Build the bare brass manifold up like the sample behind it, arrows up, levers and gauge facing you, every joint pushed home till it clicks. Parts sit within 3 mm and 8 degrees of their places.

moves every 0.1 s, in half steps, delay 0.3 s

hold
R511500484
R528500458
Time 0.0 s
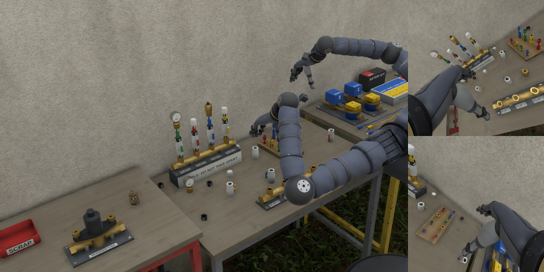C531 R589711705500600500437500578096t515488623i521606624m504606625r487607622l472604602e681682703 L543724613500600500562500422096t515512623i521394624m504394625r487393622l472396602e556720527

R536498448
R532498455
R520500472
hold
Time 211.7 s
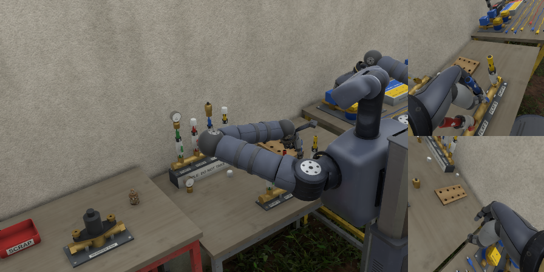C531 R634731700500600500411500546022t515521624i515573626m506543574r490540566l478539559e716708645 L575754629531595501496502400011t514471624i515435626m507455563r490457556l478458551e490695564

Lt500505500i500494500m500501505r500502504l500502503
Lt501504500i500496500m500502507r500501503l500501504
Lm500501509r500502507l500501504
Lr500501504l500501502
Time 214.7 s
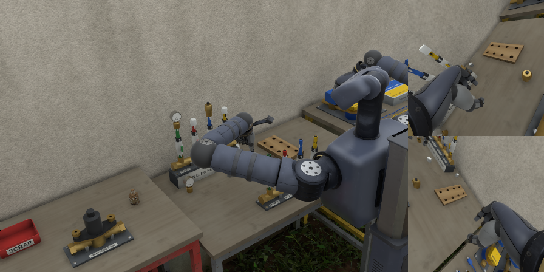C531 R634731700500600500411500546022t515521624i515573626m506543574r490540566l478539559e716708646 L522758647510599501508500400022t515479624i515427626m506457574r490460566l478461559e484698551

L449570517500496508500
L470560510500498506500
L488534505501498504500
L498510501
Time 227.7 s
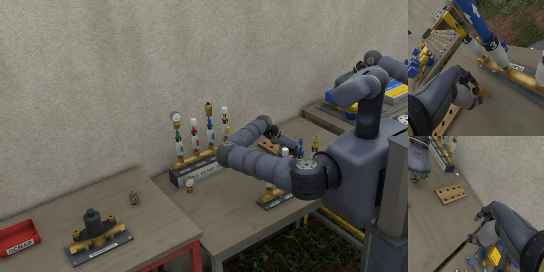C531 R634731700500600500411500546022t515521624i515573626m506543574r490540566l478539559e716708645 L567773651500600500402500482014t515473624i515431625m507456567r490460559l479460554e501717583

L513396470501472498500
L513398468501472498500m500499498r499499499l500499498
L514400466501472498500e489430466
L515402463498472499500e495424465
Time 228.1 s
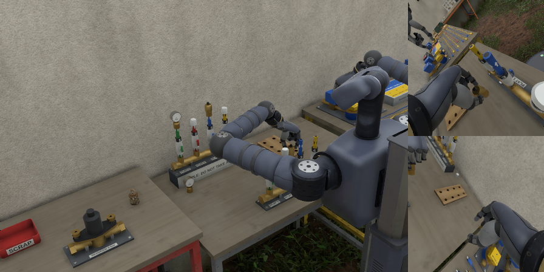C531 R634731700500600500411500546022t515521624i515573626m506543574r490540566l478539559e716708645 L569752647501600501407501464014t515473624i515431625m507456564r491459557l479459552e497702577

L515406461498474499500r500498499e499430466
L514426465500480500500e500446471
L513452470501486498500e500464477
L507478483
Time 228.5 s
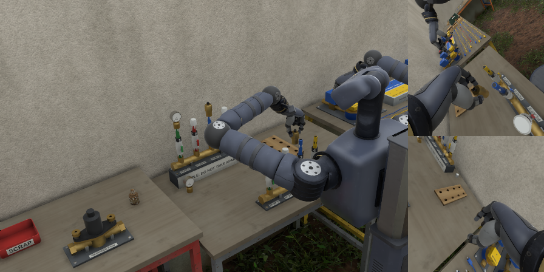C531 R634731700500600500411500546022t515521624i515573626m506543574r490540566l478539559e716708645 L572730639501600501416502446014t515473624i515431625m507455562r490458556l478458551e495687569

L501492496500498500500
hold
L500500500
hold
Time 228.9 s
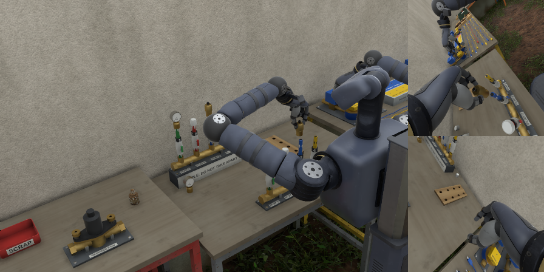C531 R634731700500600500411500546022t515521624i515573626m506543574r490540566l478539559e716708645 L574722634502600502421503439014t515473624i515431625m507455562r490457556l478458551e495682566

L503504490498500501500
L505506483
L506506479497500503500
L505506483
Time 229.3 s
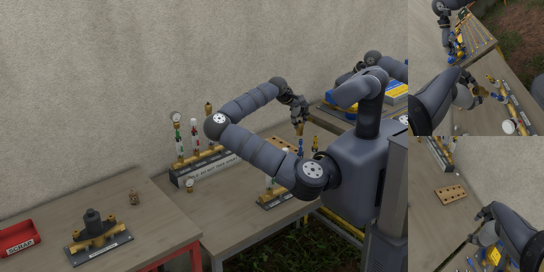C531 R634731700500600500411500546022t515521624i515573626m506543574r490540566l478539559e716708645 L574722634502600502421502439014t515473624i515431625m507455562r490457556l478458551e495682566

L503510490498500501500
L501514496
L501518498
L500516500
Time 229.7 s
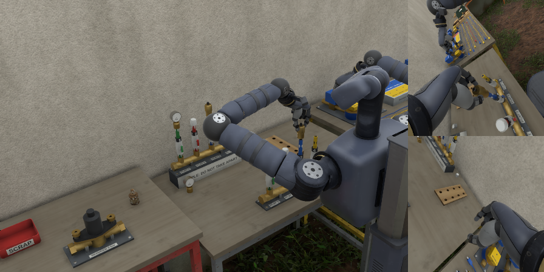C531 R634731700500600500411500546022t515521624i515573626m506543574r490540566l478539559e716708645 L576723630500600500421500439014t515473624i515431625m507455562r490457556l478458551e495681565

L500510500
hold
hold
hold
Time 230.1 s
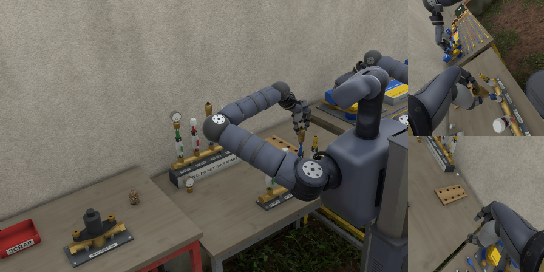C531 R634731700500600500411500546022t515521624i515573626m506543574r490540566l478539559e716708645 L576727630500600499421499438014t515473624i515431625m507455562r490457556l478458551e495683566

L497508495t501494499i501506499
L496514493t500499500i500501500
Lt500502500i500498500
L499500498t500503500i500497500
L499480502t500504500i500496500
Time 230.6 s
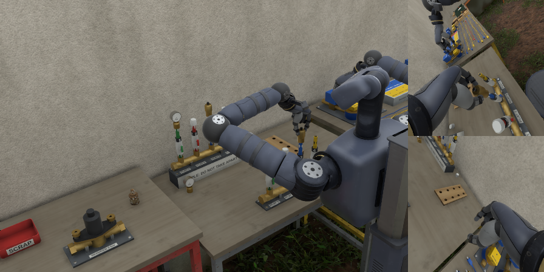C531 R634731700500600500411500546022t515521624i515573626m506543574r490540566l478539559e716708645 L575728629500600499421499438015t515473624i515431625m507455562r490457556l478458551e494684565

L500464506502500501500t500495500i500504500m500501512r500503510l501503509e507482498
L503472505t500495500i500511500e506484500
L501490502r500502509e501494498
Lt500495500i500505500
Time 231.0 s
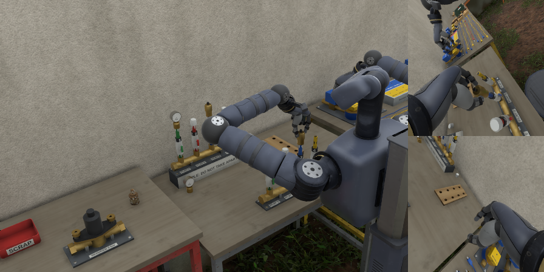C531 R634731700500600500411500546022t515521624i515573626m506543574r490540566l478539559e716708645 L575726629500600499421499438020t515476624i515427625m507455563r490457556l478458551e494682565

Li500503500
Lt500497499i501505499
Lt501490497i502513497m500500497r500500497l500499498
Lt501484494i503518493l501500497
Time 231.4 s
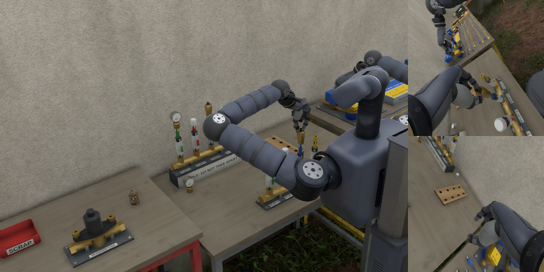C531 R634731700500600500411500546022t515521624i515573626m506543574r490540566l478539559e716708645 L575724630500600500421500438008t515470624i515438625m507456574r490460566l479461559e495681565

Li502513495m500500497r500500497l501500497
L500508500t499506502i498490502m500500502r500500502l500500502
L500516500i498490503r500500502l500500502
L500520500
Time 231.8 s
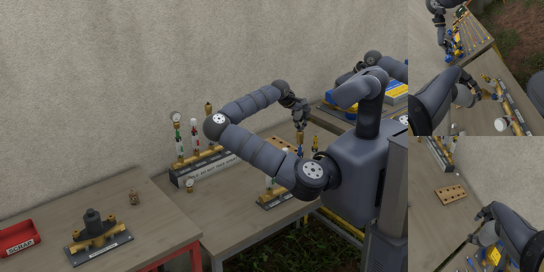C531 R634731700500600500411500546022t515521624i515573626m506543574r490540566l478539559e716708645 L575724630500600500421500438000t516460622i517450622m507456572r490460564l479461557e495681565

L498522499i499495502r500500501l500500501
L498530499i499495502
L496534499i499494502
L495536496i499492503
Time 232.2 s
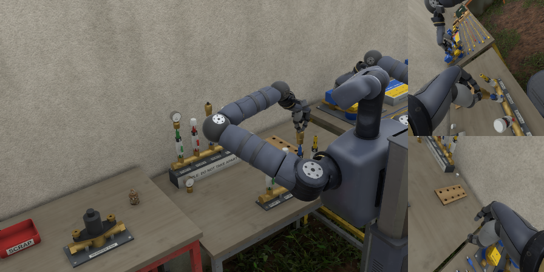C531 R634731700500600500411500546022t515521624i515573626m506543574r490540566l478539559e716708645 L576726630500600501421501438002t515466624i516443624m507456574r490460565l479461559e494683565

L493532496i498490503
L492514500i498488504
L494494500t500504500i498483503e504488499
L496474501i498483502
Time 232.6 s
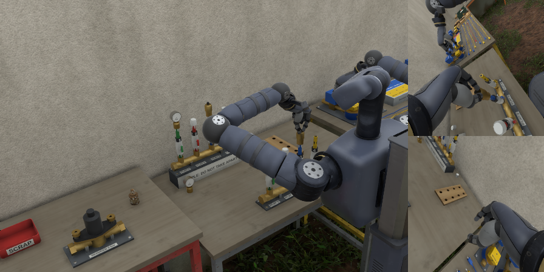C531 R634731700500600500411500546022t515521624i515573626m506543574r490540566l478539559e716708645 L576726630501600502421502438002t515468624i517446623m507456574r490460566l479461560e494683565

L499456502i499491500
L502466499t500501500i500502499
Li501507499
R500500500 L500498500
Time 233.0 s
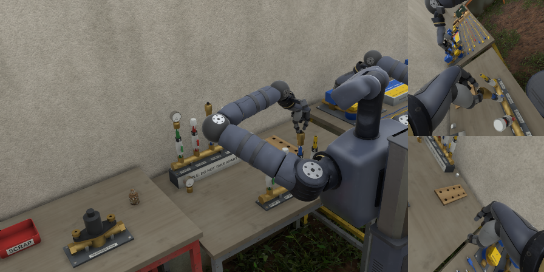C531 R634732701500600500411500546022t515521624i515573626m506543574r490540566l478539559e716708645 L575722630500600500421500438013t515471624i515429626m507456574r490460566l479461560e495680565

L498500501
hold
hold
hold
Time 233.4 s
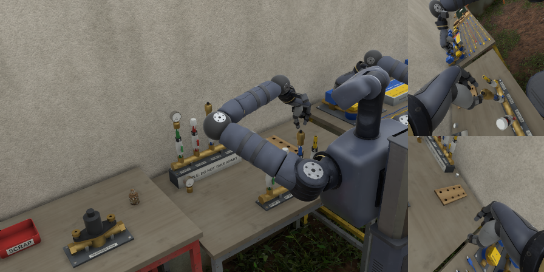C531 R634731700500600500411500546022t515521624i515573626m506543574r490540566l478539559e716708645 L575719630500600500421500438011t515471624i515434625m507456574r490460566l479461560e495680565

R498500499
hold
hold
hold
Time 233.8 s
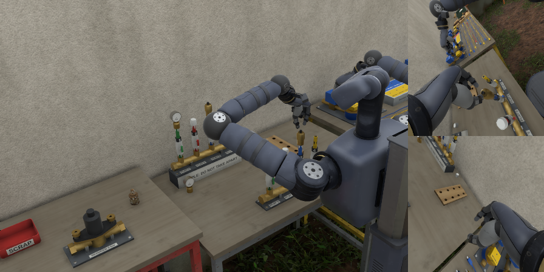C531 R634731700500600500411500547022t515521624i515573626m506543574r490540566l478539559e716708645 L575719630500600500421500438011t515471624i515435625m507456574r490460566l479461560e495680565

L486498498t500510500i500491500
L467496499t500516500i500485500
L444506499502502501500t500514500
L425518500504502501500e470528460
L411530500505502504500e466534451
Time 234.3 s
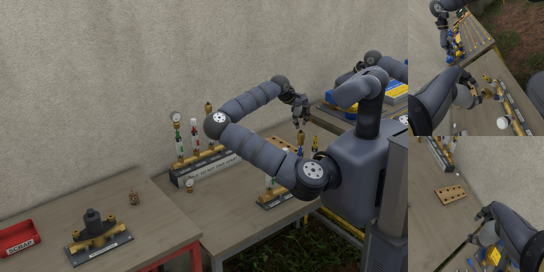C531 R634731700500600500411500546022t515521624i515573626m506543574r490540566l478539559e716708645 L573719630499600500421499439017t515475624i515431625m507456574r490460566l479461560e494681563

L402536499505504504500e467540449
L399542498505504504500e471544450
L399544498505502505500e474542451
L401544499505502505500e480540455
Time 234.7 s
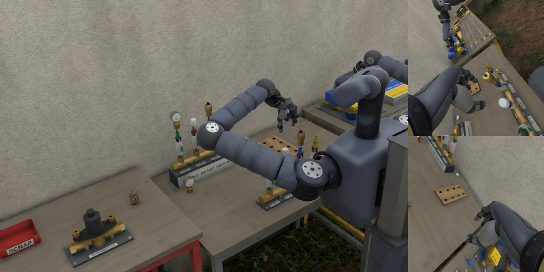C531 R634731700500600500411500546022t515521624i515573626m506543574r490540566l478539559e716707645 L557724630498600503420500440033t515486624i515420625m507456574r490460566l479461560e487688553

L400542501505504504500e483534456
L402544501505504504500
L402544499507504506500
L401544499507504506500
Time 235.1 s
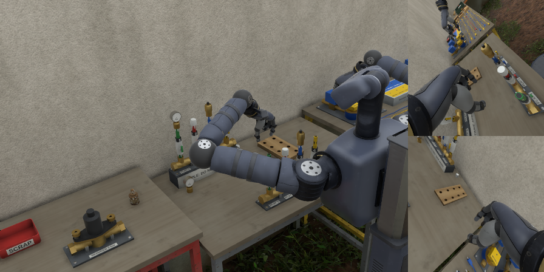C531 R634731700500600500411500546022t515521624i515573626m506543574r490540566l478539559e716708645 L535733630495600507419500442034t515487624i515420625m507456574r490460566l479461560e482697543

L401544499505502505500
L402546499505502504500
L402546499507504504500e497524482
L402546499507504506500e498516491
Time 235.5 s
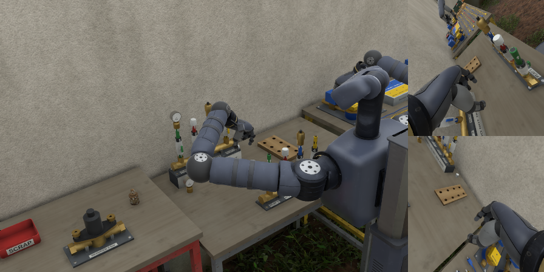C531 R634731700500600500411500546022t515521624i515573626m506543574r490540566l478539559e716708645 L513742630493599512417500444034t515487624i515420625m507456574r490460566l479461560e480704536

L402546499507504506500
L402546499505502504500
L402546501505502504500
R500500500 L402548501505504504500
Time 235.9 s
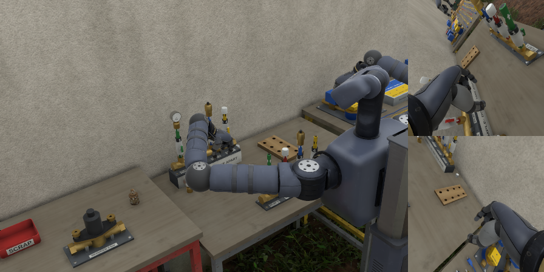C531 R634731700500600500411500546022t515521624i515573626m506543574r490540566l478539559e716708645 L492753630490598516416500446034t515487624i515420625m507456574r490460566l479461560e480709534

L404546500505504505500
L419538500
L438528499503500503500e505510526
L467516499e502500515
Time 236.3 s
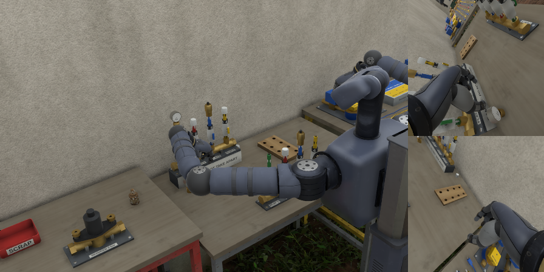C531 R634731700500600500411500546022t515521624i515573626m506543574r490540566l478539559e716708645 L470763630489597520415501448034t515487624i515420625m507456574r490460566l479461560e480715539

hold
hold
L500498500
L500504500
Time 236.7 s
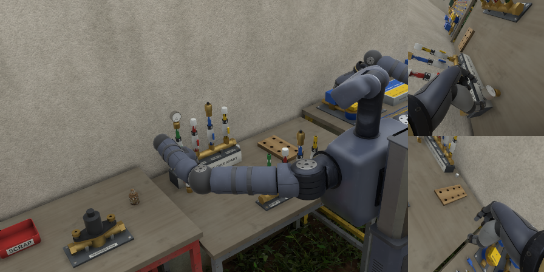C531 R634732700500600500411500546022t515521624i515573626m506543574r490540566l478539559e716708645 L460768630487597522414500449034t515487624i515420625m507456574r490460566l479461560e481716543

L500518500
L502534501
L502544501500498500500
L502548501t500495500i500504500
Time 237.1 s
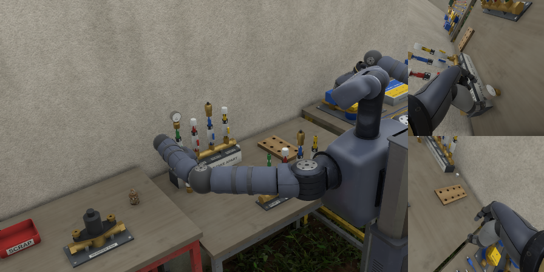C531 R634731700500600500411500546022t515521624i515573626m506543574r490540566l478539559e716708645 L460768631487597522414500448034t515487624i515420625m507456574r490460566l479461560e481717543

L500538500t500494500i500505500
L500526500
L500512500t500496500i500505500
Lt500496500i500505500
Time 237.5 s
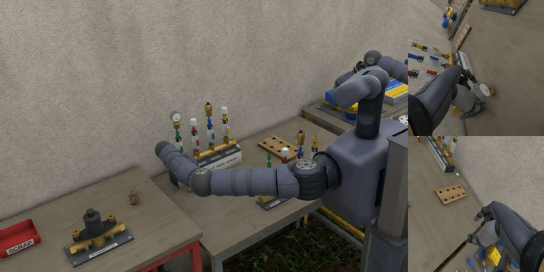C531 R634731700500600500411500546022t515521624i515573626m506543574r490540566l478539559e716708645 L460778631487597522415500448031t515485624i515422625m507456574r490460566l479461560e481721543

Lt500501500i499500500
Lt500496499i500504499
Lt501491498i501509498m500500497r500500497l500500498
Lt501487498i502513498l501500497
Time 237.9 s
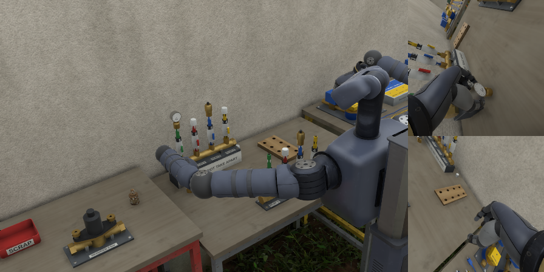C531 R634731700500600500411500546022t515521624i515573626m506543574r490540566l478539559e716707645 L460780631487597522415500448025t515481624i515426626m507456574r490460566l479461560e482722543

Lm500500497r500500497
Lt500487498i501513498m500500497r500500497l501499497
Lm500500497r500500497
Lm500500497l500500498
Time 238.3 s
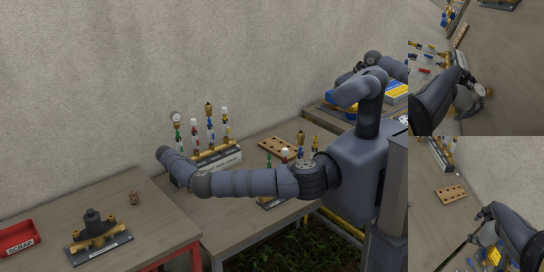C531 R634731700500600500411500546022t515521624i515573626m506543574r490540566l478539559e716708645 L460780631487597522415500448023t515480624i515427625m507456571r490460563l479461557e482722543

L499498502t501487498m500500497r500500497l500500498
hold
Lm500500497r500499497l500499498
hold
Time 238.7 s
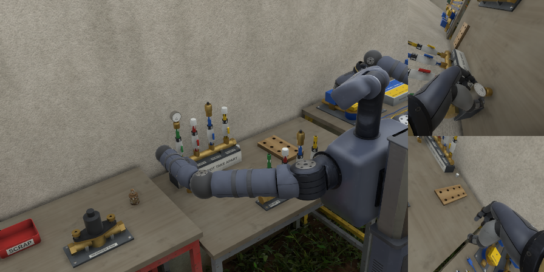C531 R634731700500600500411500546022t515521624i515573626m506543574r490540566l478539559e716708645 L460780631487597522415500448023t515480624i515427625m507456568r490460560l479460555e482722544

Lm500500497l500499498
hold
L502492501m500499498r499499499l500499499
L502476499
L514460496
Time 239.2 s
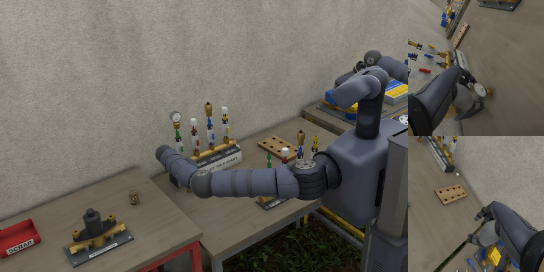C531 R634731700500600500411500546022t515521624i515573626m506543574r490540566l478539559e716708645 L460780631487597522415500448023t515480624i515427625m507456564r490459557l479459552e482722544

L534448489r500498499e492472462
L552438484500498500500e489464451
L566432479
L576432476501498498500
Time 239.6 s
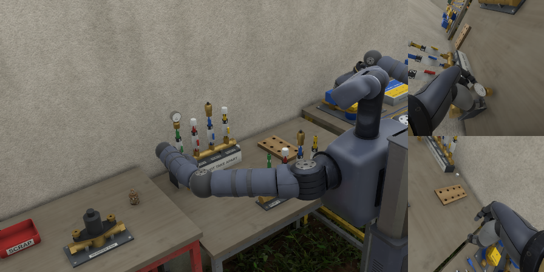C531 R634731700500600500411500546022t515521624i515573626m506543574r490540566l478539559e716707645 L462774630487597522415500448024t515480624i515427625m507455563r490458557l478458551e481718540

L579430477501498498500
L579434477
L579434477501498498500
L581436477
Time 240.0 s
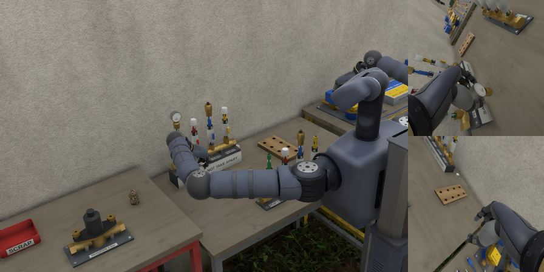C531 R634731700500600500411500546022t515521624i515573626m506543574r490540566l478539559e715709646 L476760626486597522416500446024t515480624i515427625m507455563r490457556l478458551e479712528

L581438477501498498500
L582438475e502476478
L582438475500496500500e502474484
L582438475e503472490
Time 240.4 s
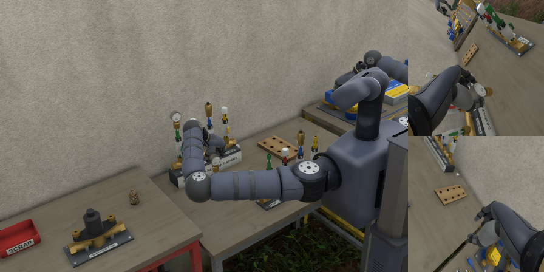C531 R634731700500600500411500546022t515521624i515573626m506543574r490540566l478539559e715709646 L494746621486597522416501445024t515480624i515427625m507455563r490457556l478458551e480708521

L582442475499498498500
L584442476499498498500
L584442476501498498500
L584442476501498498500
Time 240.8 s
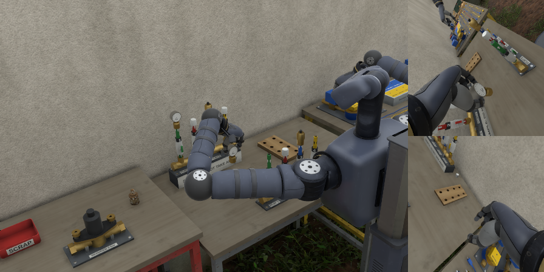C531 R634731700500600500411500546022t515521624i515573626m506543574r490540566l478539559e716707645 L511733616486596522418501443024t515480624i515427625m507455563r490457556l478458551e480702519

L586446475
L579458477e505466518
L566474481501498498500e507468512
L545486488e506478510
